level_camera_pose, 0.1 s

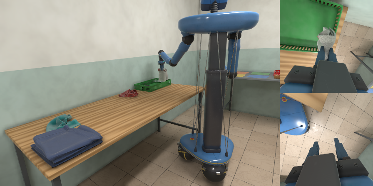R 886 415 2018, -3 99 15, 9 -15 98, 50. L 288 291 2296, 6 99 15, 63 -15 76, 14. Base. Camera 505, -1 26 97, 100 5 0
R722604755497599515509485598050 L572573824506599515563485576014 B500500500

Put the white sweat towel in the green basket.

L572576823509598517563481575008
